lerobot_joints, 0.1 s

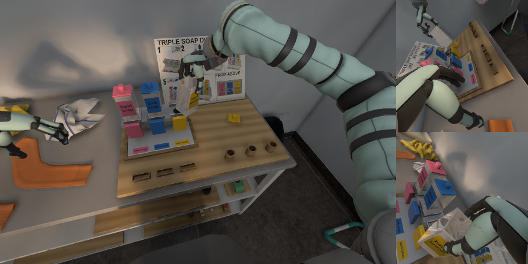R joints 81 60 -49 106 101 -79 55, 532 -99 1100, 2 14 -99, 83 56 9, 32, tips 12 8 105, 13 66 106, 5 38 53. L joints 49 89 -27 116 139 -79 -9, 419 263 1060, 0 0 -100, -34 94 0, 67, tips 12 1 104, 20 -79 105, 6 -79 106. Torso joints 245. Base. Head -14 43. Camera 137 -19 1366, 62 -18 -76, -24 -97 3
{"right_j1.pos": 80.9, "right_j2.pos": 60.0, "right_j3.pos": -49.0, "right_j4.pos": 106.4, "right_j5.pos": 100.8, "right_j6.pos": -79.3, "right_j7.pos": 55.2, "right_grip.pos": 39, "right_thumb_x.pos": 12.5, "right_thumb_y.pos": 7.9, "right_thumb_z.pos": 104.7, "right_index_x.pos": 12.6, "right_index_y.pos": 66.5, "right_index_z.pos": 105.5, "right_middle_x.pos": 5.2, "right_middle_y.pos": 37.7, "right_middle_z.pos": 52.8, "left_j1.pos": 48.6, "left_j2.pos": 88.7, "left_j3.pos": -26.8, "left_j4.pos": 116.1, "left_j5.pos": 138.6, "left_j6.pos": -79.1, "left_j7.pos": -8.5, "left_grip.pos": 83, "left_thumb_x.pos": 12.5, "left_thumb_y.pos": 0.6, "left_thumb_z.pos": 104.4, "left_index_x.pos": 20.1, "left_index_y.pos": -78.6, "left_index_z.pos": 105.4, "left_middle_x.pos": 5.8, "left_middle_y.pos": -79.0, "left_middle_z.pos": 105.7, "t1.pos": 244.8, "forward.pos": 0.0, "left.pos": 0.0, "turn_left.pos": 0.0, "pan.pos": -14.0, "tilt.pos": 42.9}

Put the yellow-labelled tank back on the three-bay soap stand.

{"right_j1.pos": 85.0, "right_j2.pos": 58.0, "right_j3.pos": -54.1, "right_j4.pos": 108.1, "right_j5.pos": 91.8, "right_j6.pos": -83.3, "right_j7.pos": 76.0, "right_grip.pos": 20, "right_thumb_x.pos": 13.7, "right_thumb_y.pos": 29.8, "right_thumb_z.pos": 101.7, "right_index_x.pos": 14.8, "right_index_y.pos": 45.0, "right_index_z.pos": 101.4, "right_middle_x.pos": 5.2, "right_middle_y.pos": 37.7, "right_middle_z.pos": 52.7, "left_j1.pos": 48.5, "left_j2.pos": 88.7, "left_j3.pos": -26.7, "left_j4.pos": 116.1, "left_j5.pos": 138.6, "left_j6.pos": -79.1, "left_j7.pos": -8.6, "left_grip.pos": 83, "left_thumb_x.pos": 12.6, "left_thumb_y.pos": 1.3, "left_thumb_z.pos": 104.3, "left_index_x.pos": 20.2, "left_index_y.pos": -78.5, "left_index_z.pos": 105.4, "left_middle_x.pos": 5.8, "left_middle_y.pos": -79.7, "left_middle_z.pos": 105.7, "t1.pos": 244.8, "forward.pos": 0.0, "left.pos": 0.0, "turn_left.pos": 0.0, "pan.pos": -14.0, "tilt.pos": 43.1}
